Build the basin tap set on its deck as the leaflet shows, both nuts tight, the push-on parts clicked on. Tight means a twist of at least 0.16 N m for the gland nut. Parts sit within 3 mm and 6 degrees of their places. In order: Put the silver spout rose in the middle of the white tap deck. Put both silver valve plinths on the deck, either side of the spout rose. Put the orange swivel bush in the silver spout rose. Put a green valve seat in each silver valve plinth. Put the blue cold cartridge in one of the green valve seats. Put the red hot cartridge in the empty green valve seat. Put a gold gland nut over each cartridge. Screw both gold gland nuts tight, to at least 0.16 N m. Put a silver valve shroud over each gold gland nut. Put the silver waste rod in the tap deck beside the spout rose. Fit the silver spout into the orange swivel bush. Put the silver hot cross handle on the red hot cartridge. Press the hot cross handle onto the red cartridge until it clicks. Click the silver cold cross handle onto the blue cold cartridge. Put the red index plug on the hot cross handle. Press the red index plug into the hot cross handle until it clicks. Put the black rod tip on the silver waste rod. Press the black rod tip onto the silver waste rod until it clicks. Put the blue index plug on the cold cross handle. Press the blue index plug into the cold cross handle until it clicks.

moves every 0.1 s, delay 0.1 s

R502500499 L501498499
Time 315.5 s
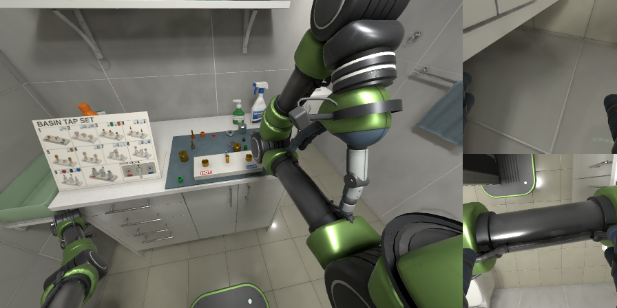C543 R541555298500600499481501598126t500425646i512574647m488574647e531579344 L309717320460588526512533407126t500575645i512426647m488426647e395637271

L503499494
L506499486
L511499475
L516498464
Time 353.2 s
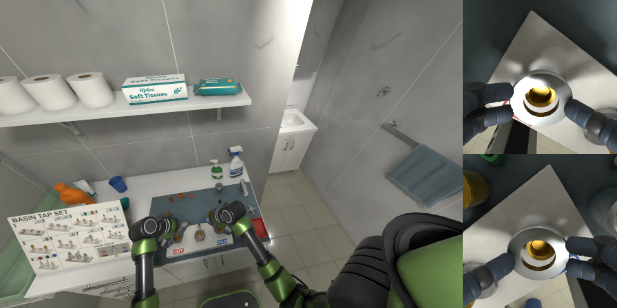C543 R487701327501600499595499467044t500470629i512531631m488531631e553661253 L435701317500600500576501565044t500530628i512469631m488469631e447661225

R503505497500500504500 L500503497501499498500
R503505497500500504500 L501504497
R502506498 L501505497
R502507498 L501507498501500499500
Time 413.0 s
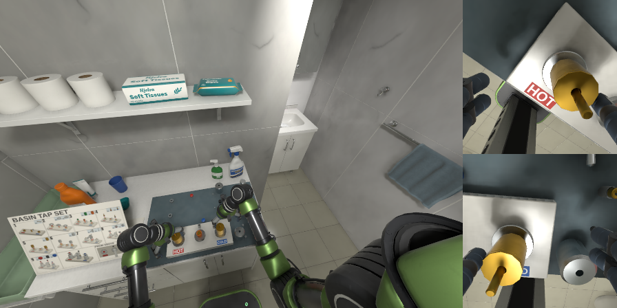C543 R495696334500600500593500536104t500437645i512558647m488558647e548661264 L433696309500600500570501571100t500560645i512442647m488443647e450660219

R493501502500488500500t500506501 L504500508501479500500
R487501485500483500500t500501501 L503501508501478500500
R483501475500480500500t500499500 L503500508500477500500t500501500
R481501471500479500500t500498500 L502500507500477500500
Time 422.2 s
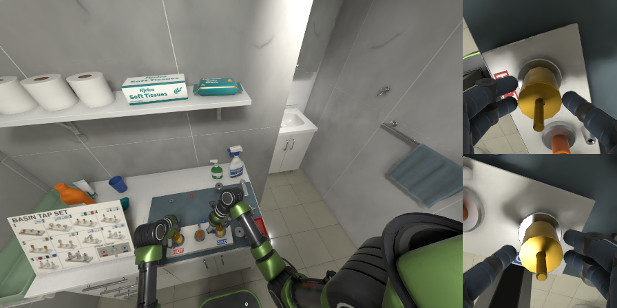C543 R487696326500600501577500563047t500468645i512532647m488532646e545660266 L435696317500600500510500599045t500532645i512469646m488469646e447660216

Lm500499500
hold
Rt500499501
R501500499500501500500t500504501i500495500m500495500 L501500498t500495500i500505500m500505500
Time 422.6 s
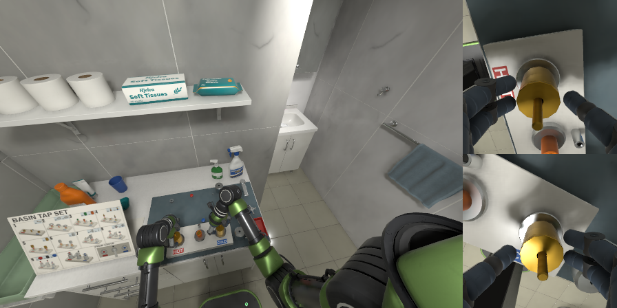C543 R487696326500600500574500567047t500468645i512532647m488532646e544660267 L435696317500600501505499600047t500533645i512468647m488468647e447660216

R501501500500502500500 L501500498499501500500
R501501500500512500500t500505500i500495500 L501501497499512500500t500495500i500505500m500505500
R501501500500530500500t500505500i500495500m500495500 L501501498499530500500t500495500i500505500m500505500
R501500499500547500500t500506498i500496499m500496499 L500500498499547500500t500490497i500507498m500507498
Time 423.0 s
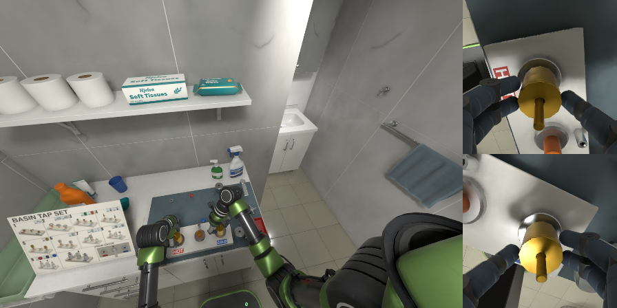C543 R487696326500600500578500563039t500472646i512527647m488527646e544660267 L435696317500600500511500599039t500529646i512473647m488473647e447660216

R501500499500558500500t500522492i500484495m500484495 L501499499500557500500t500475490i500518494m500518494
R500499499500562501500t500536482i500474490m500473490 L501499499500561499500t500470486i500521492m500521492
R500499499501563501500t500536482i500474490m500472489 L501499498500562499500t500472488i500518494m500519494
R501498499501563501500t500534484m500473490 L501498498500562499500t500470487i500521493m500522492
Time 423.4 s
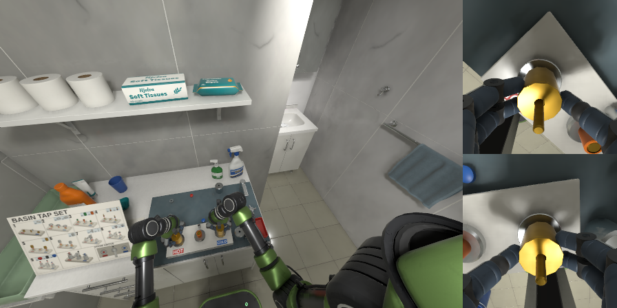C543 R487697326501600499600499506032t500475644i512523646m488525646e549661259 L436697317500600499565501576032t500526644i512477645m488477646e447661221

R501498499501563501500t500532485i500476491m500474490 L501498497500562499500t500470487i500522492m500523492
R500498499501552501500t500531486i500477492m500475491 L501498498500552499500
R500498499501534501500t500530486i500478492 L501498498500534499500
Rt500529487
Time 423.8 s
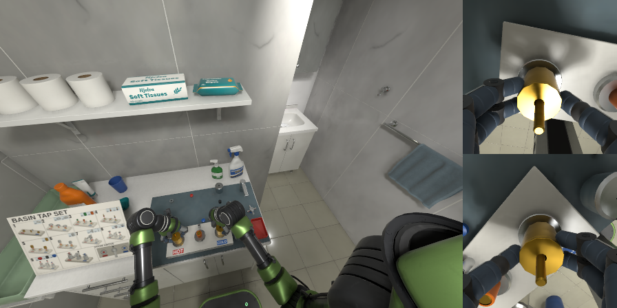C543 R487697326501600499582499442032t500475644i512524646m488525646e554661251 L436697316499600499598501519031t500525644i512477645m488477646e444661233

Rt500526490i500480494m500478493 L500498498500506499500
R500498498501501501500t500525490i500481494m500479493
Rt500526490m500478493 Lt500472488i500521493m500522492
Rt500528488i500478493m500476492
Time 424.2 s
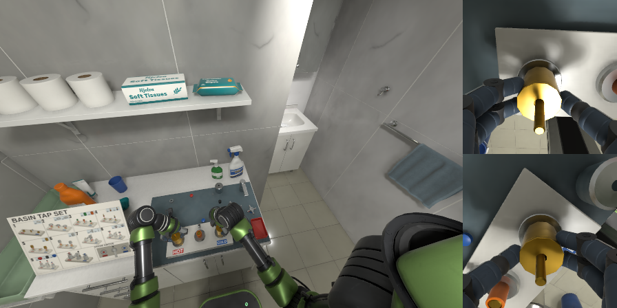C543 R487697326500600499579499438032t500475644i512524646m488525646e554661251 L435697316500600500599500514031t500525644i512477645m488477646e444661234

Rt500520493i500485496m500483495 Lt500478492i500516495m500516495
R500497498501499500500t500507498i500495499m500494499 L501497498500499500500t500492498i500506499m500506499
R500496498501495500500t500499500i500501500m500501500 L501496498500495500500t500501500i500499500m500499500
R500496498501479500500t500498500i500502500m500502500 L501496498501479500500t500502500i500498500m500498500
R500497498501461500500t500497500i500503500m500503500 L500497498500461500500t500503500i500497500m500497500
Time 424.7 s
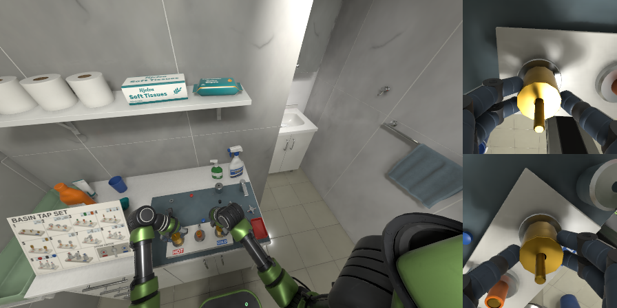C543 R487696326500600500582500443037t500473645i512526646m488527646e554661251 L436696316500600500598500519036t500527645i512474646m488475646e444661233

R501499498501447500500t500497500i500503500m500504500 L500498498500447500500t500504500i500497500m500497500
R501500499501440500500t500497500i500503500m500503500 L500499499500441500500m500497500
R500499500500438500500 L500499500501439500500
R500500500500437500500i500502500m500501500 L500499500501439500500
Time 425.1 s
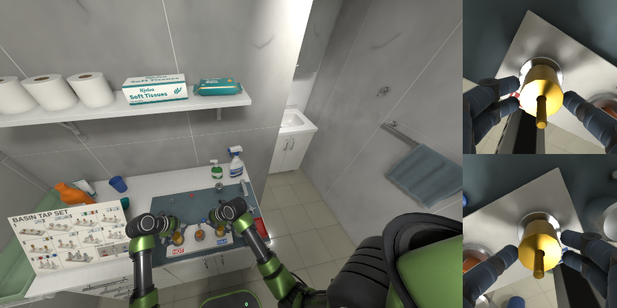C543 R487696326501600501600499500043t500469645i512529646m488530646e551661256 L435696317500600499570501572042t500531645i512472646m488472646e446661225

R499499500500437500500t500499500i500502500m500501500 L500499500501439500500i500498500m500497500
R500499499500440500500t500498500 L501499500501442500500t500501500i500497500
R499498499500456500500m500501500 L501499500502457500500
R500499499i500501500
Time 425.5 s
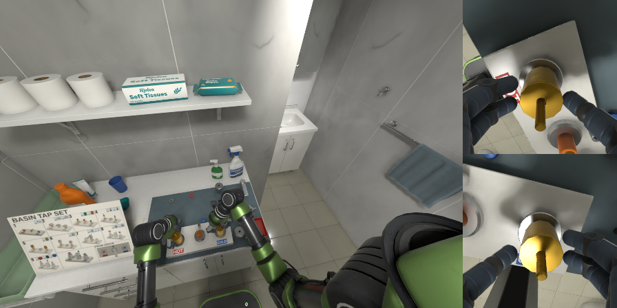C543 R487696326500600501580499561046t500468645i512531646m488531646e545660265 L435696317501600499514501599045t500532645i512469646m488469646e447660217

Rt500499501 Lt500501501
hold
hold
hold
Rt500505500i500495500m500496500 Lt500495500i500504501m500504501
